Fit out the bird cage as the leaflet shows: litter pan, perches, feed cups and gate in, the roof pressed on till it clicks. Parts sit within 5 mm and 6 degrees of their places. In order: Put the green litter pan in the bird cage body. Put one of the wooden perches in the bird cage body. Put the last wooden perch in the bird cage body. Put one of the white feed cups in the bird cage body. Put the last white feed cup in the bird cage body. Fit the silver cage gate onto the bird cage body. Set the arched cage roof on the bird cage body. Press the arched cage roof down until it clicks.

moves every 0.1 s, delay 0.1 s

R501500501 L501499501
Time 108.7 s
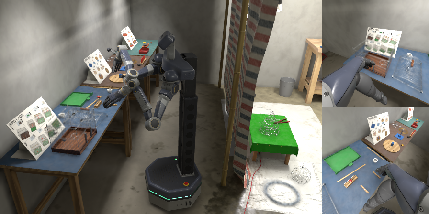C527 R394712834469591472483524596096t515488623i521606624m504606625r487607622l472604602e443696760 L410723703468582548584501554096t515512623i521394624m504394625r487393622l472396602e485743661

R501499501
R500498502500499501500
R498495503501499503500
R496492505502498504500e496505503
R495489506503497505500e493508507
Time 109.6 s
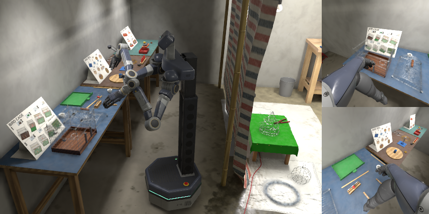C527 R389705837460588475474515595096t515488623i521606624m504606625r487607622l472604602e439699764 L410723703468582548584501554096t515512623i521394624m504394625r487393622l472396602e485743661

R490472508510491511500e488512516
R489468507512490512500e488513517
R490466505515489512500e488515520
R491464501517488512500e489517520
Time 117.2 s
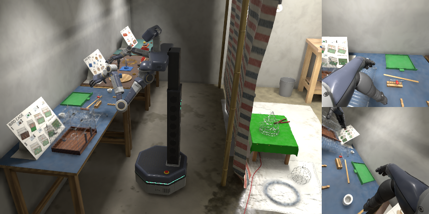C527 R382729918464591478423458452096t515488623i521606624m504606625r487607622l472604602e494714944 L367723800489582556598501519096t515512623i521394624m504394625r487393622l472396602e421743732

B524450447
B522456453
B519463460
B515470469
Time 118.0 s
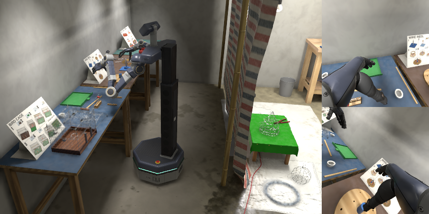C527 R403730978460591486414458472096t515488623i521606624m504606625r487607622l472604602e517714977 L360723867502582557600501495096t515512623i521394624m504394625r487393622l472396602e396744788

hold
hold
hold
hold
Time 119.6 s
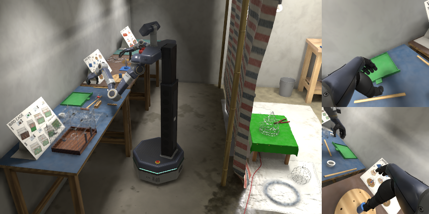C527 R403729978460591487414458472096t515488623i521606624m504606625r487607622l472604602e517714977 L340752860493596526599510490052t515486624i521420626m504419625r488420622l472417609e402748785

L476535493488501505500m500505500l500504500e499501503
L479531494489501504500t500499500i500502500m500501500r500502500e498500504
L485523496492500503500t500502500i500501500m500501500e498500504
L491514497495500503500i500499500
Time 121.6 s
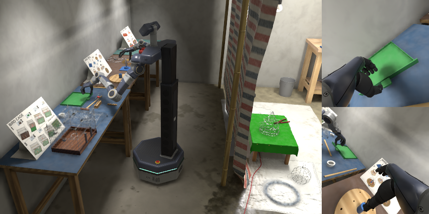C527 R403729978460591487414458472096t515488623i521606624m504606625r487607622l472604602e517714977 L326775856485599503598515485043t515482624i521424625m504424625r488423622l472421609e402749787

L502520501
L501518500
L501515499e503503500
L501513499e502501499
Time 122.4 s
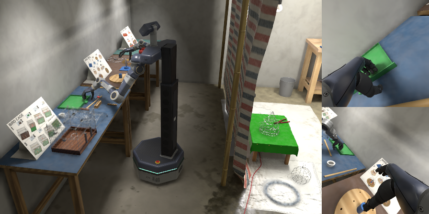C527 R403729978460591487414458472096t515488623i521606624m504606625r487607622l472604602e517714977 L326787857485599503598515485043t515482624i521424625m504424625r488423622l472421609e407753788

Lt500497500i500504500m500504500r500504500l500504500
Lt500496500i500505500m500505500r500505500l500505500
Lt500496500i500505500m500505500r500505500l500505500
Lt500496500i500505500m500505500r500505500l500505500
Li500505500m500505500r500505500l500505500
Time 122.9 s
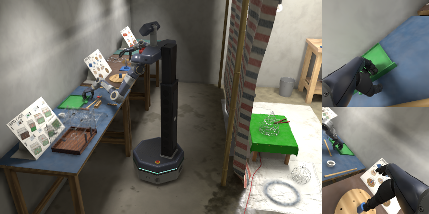C527 R403729978460591487414458472096t515488623i521606624m504606625r487607622l472604602e517714977 L326787857485599503598516485036t515479624i521428625m504428625r488428622l472426609e407753788

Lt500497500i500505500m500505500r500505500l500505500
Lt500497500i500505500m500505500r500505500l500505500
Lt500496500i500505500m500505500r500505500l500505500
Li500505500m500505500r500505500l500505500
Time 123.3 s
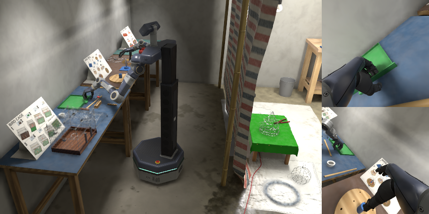C527 R403729978460591487414458472096t515488623i521606624m504606625r487607622l472604602e517714977 L326787857485599503598516485026t516475624i521434625m504434625r488434622l472432609e407753788

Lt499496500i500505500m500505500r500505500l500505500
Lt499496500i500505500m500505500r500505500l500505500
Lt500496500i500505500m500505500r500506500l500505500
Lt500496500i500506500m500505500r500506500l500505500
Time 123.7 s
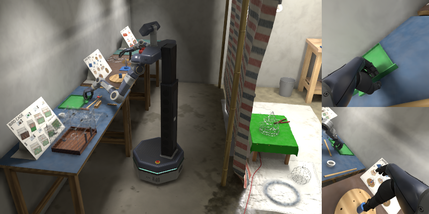C527 R403729978460591487414458472096t515488623i521606624m504606625r487607622l472604602e517714977 L326787857485599503598516485016t515471624i521440626m504440626r488440622l472439609e407753788

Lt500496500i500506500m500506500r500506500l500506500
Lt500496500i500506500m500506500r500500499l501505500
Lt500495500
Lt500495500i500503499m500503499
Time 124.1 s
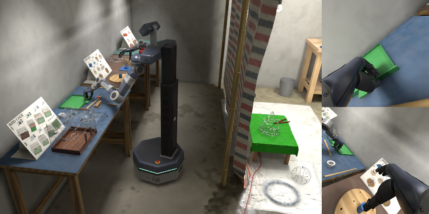C527 R403729978460591487414458472096t515488623i521606624m504606625r487607622l472604602e517714977 L326787857485599503598516485005t515466624i521447626m504447626r487445622l472445609e407753788

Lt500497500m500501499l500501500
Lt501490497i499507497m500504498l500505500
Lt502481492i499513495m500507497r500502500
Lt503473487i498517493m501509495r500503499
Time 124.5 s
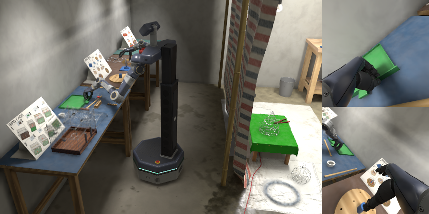C527 R403729978460591487414458472096t515488623i521606624m504606625r487607622l472604602e517714977 L326787857485599503598516485000t515463625i521448626m504448626r487443621l472448610e407753788

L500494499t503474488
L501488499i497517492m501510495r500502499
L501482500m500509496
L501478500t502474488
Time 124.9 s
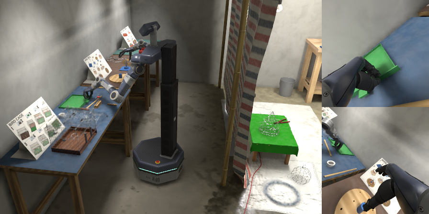C527 R403729978460591487414458472096t515488623i521606624m504606625r487607622l472604602e517714977 L326784857485599503598515485000t515462624i522450626m505448625r487446620l473452609e405752788

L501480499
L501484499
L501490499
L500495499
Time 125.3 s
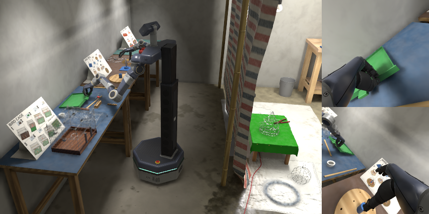C527 R403729978460591487414458472096t515488623i521606624m504606625r487607622l472604602e517714977 L326777857485599503598515485000t514461624i519449625m504448626r487445620l473452609e404751788

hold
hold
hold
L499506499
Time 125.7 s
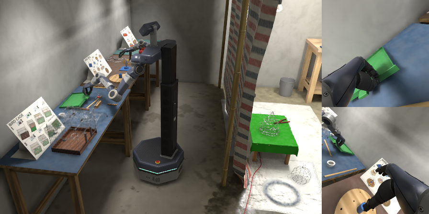C527 R403729978460591487414458472096t515488623i521606624m504606625r487607622l472604602e517714977 L326776857485599503598515485000t514461623i519449626m504448626r487445620l473452609e403750788

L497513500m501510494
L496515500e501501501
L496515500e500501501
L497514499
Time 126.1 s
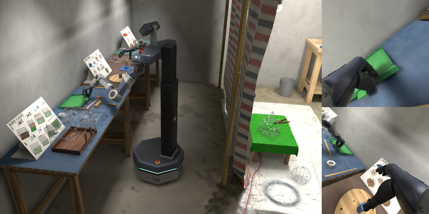C527 R403729978460591487414458472096t515488623i521606624m504606625r487607622l472604602e517714977 L324782857485599503598515485000t514461624i519449626m505449626r487446620l473452609e404751788

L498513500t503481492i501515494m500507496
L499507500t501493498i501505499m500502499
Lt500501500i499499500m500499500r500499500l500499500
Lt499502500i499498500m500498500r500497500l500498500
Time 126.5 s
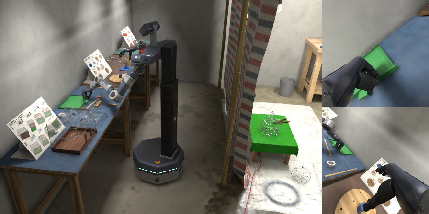C527 R403729978460591487414458472096t515488623i521606624m504606625r487607622l472604602e517714977 L323786857485599503598515485000t515463624i520449626m504448626r487446620l473452609e404752789

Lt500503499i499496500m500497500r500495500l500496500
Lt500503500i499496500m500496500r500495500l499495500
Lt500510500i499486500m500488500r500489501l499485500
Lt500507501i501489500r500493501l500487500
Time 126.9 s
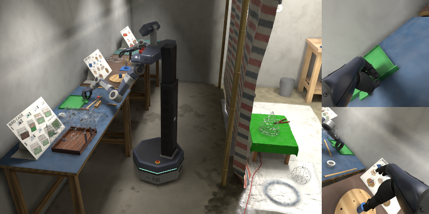C527 R403729978460591487414458472096t515488623i521606624m504606625r487607622l472604602e517714977 L324786857485599503598516485011t514468624i518442626m504442626r487439620l472444609e405752789

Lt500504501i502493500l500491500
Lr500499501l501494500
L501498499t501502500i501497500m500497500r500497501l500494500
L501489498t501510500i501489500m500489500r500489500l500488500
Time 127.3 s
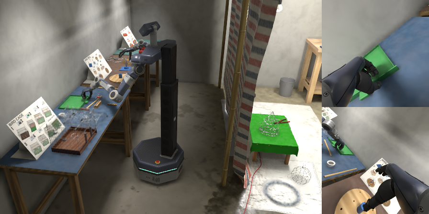C527 R403729978460591487414458472096t515488623i521606624m504606625r487607622l472604602e517714977 L324786857485599503598516485023t514472625i520435626m504435626r487434621l472434609e404752789

L501479496r500489500l500489500
L501478488500501500500
L502481479
L503483472500501500500e506496482
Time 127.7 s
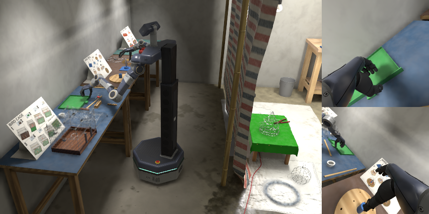C527 R403729978460591487414458472096t515488623i521606624m504606625r487607622l472604602e517714977 L324778854484599503597516484043t515482625i521424626m504424626r487423622l472422609e404751787

L503486470e508496481
L503490474
L503493481
L502496490
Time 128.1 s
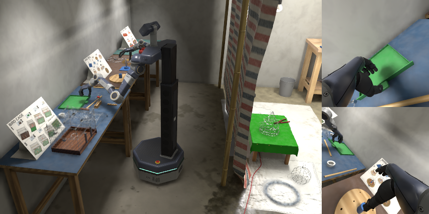C527 R403729977460591487414458472096t515488623i521606624m504606625r487607622l472604602e517714977 L325773842484599503597516483043t515482625i521424626m504424626r487423622l472422609e408750780

L501498496500501500500
hold
hold
hold
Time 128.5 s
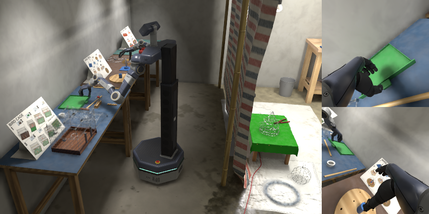C527 R403729978460591487414458472096t515488623i521606624m504606625r487607622l472604602e517714977 L325772841484599503597516482043t515482625i521424626m504424626r487423622l472422609e409750778

L501509499500498500500
L502518498500496500500
L502522498500497499500
L501520499500498500500
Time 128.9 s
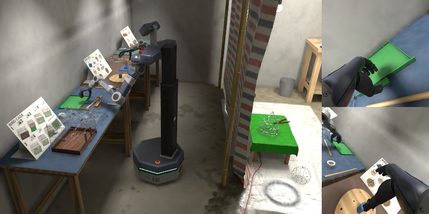C527 R403729978460591487414458472096t515488623i521606624m504606625r487607622l472604602e517714977 L325777840485599502598515486043t515482625i521424626m504424626r487423622l472422609e411752779

L501518499e505504502
L501515499
L501513499
L501510499
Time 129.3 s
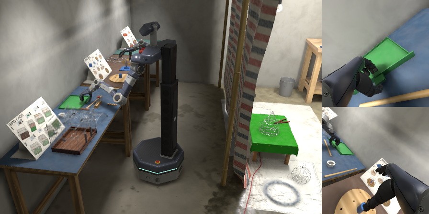C527 R403729978460591487414458472096t515488623i521606624m504606625r487607622l472604602e517714977 L325785840485599502598516487043t515482625i521424626m504424626r487423622l472422609e414754780

L500505499
hold
hold
Lt500494500i500506500m500505500r500504500l500503500
Lm500506500r500505500l500504500
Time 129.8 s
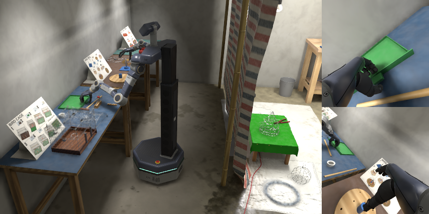C527 R403729978460591487414458472096t515488623i521606624m504606625r487607622l472604602e517714977 L325787840485599502598516487043t515482625i521424626m504424626r487423622l472422609e415755781

Lt500494500i500507500r500505500l500504500
Lt500495500i500507500m500506500r500505500l500505500
Lt500495500i500507500m500506500r500505500l500505500
Lt499495500i500503500m500506500r500505500l500505500
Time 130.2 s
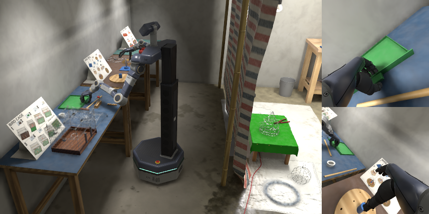C527 R403729978460591487414458472096t515488623i521606624m504606625r487607622l472604602e517714977 L325787840485599502598516487029t516475625i521432626m504430626r487429622l472426609e415755781

Lt499500499i500501499m500506499r500505500l500505500
Lt500489497i500508497m500503498r500509500l500509500
Lt502478493i500514496m500505497r500507500
Lt503469489i499516495m500506497r500504499
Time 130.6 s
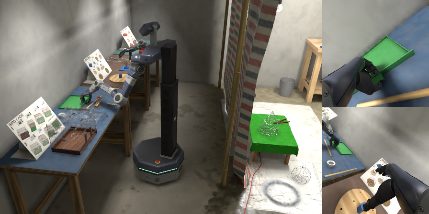C527 R403729978460591487414458472096t515488623i521606624m504606625r487607622l472604602e517714977 L325787840485599502598516487025t515475625i521435625m504435626r487435622l472434609e415755781

L501499499r501506498
L501494499500500500500
L501488499r501506498
L500482499i500516495
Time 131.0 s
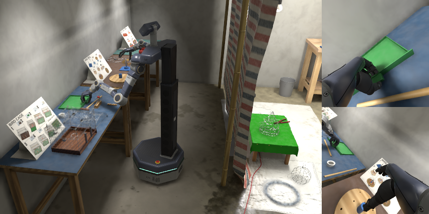C527 R403729978460591487414458472096t515488623i521606624m504606625r487607622l472604602e517714977 L325787840485599502598515487022t515473624i520436625m504435625r487436622l472439609e414755781

L500478499t502472490
L501478500
L501483500i499519493
L501490500
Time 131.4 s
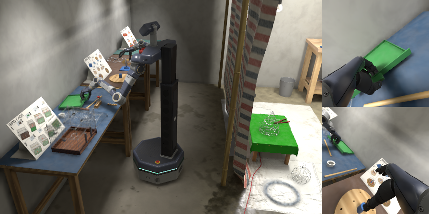C527 R403729978460591487414458472096t515488623i521606624m504606625r487607622l472604602e517714977 L325779840485599502598515487022t517472624i521434626m504435625r487436622l472439609e411753780

L501495499
hold
Lt499473490
hold
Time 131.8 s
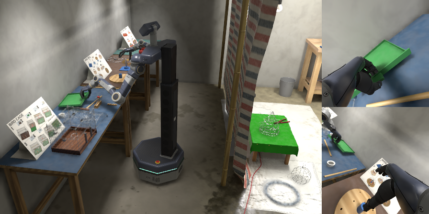C527 R403729978460591487414458472096t515488623i521606624m504606625r487607622l472604602e517714977 L325776840485599502598515487022t517472624i520434626m504435625r487436622l472439609e411752780

hold
L502488497500503502500e497494494
L504476495500506502500
L507464492501508501500
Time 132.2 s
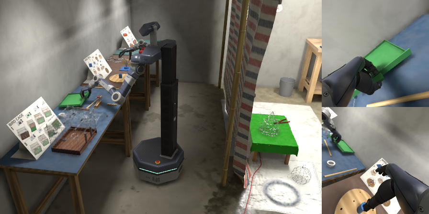C527 R403729978460591487414458472096t515488623i521606624m504606625r487607622l472604602e517714977 L326774840485599502598515485022t517472624i520434626m504435625r487436622l472439609e410751779

L508456490501510501500
L508451489501512501500e491478482
L509451489500512501500e489475482
L509451489500512501500e490475484
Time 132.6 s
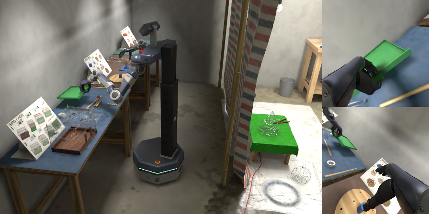C527 R403729978460591487414458472096t515488623i521606624m504606625r487607622l472604602e517714977 L328757836485599505594516471022t517472624i520434626m504435625r487436622l472439609e408744772

L508450490501512501500t498474491i500518494e490475487
L508450490502512501500e491474488
L509451489501512501500
L508454489501511501500
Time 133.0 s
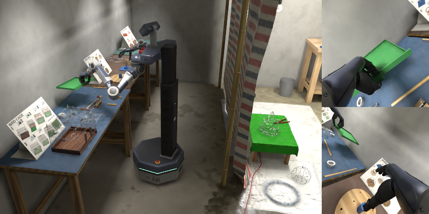C527 R403729978460591487414458472096t515488623i521606624m504606625r487607622l472604602e517714977 L332735832485598509587517454022t516472624i521435626m504435625r487436622l472439609e404733765

L507458491501510501500
L505469493501507500500
L504480496501505500500
L503490498
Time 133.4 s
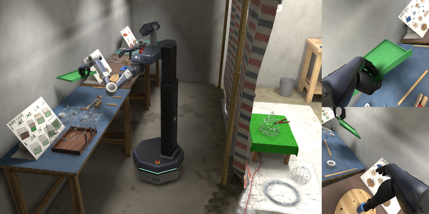C527 R403729977460591487414458472096t515488623i521606624m504606625r487607622l472604602e517714977 L335718828486598511579518442022t516472624i521435626m504435625r487436622l472439609e400723762

L501496499
hold
hold
hold
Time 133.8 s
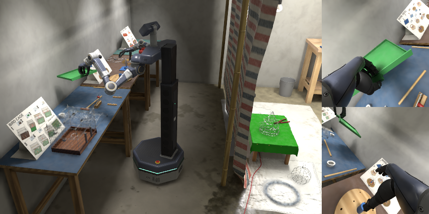C527 R403729978460591487414458472096t515488623i521606624m504606625r487607622l472604602e517714977 L335715828487598512578518440022t516472624i521435626m504435625r487435622l472439609e400722762

B499503506
Lr501507497 B498509516
B496515527
B494521538
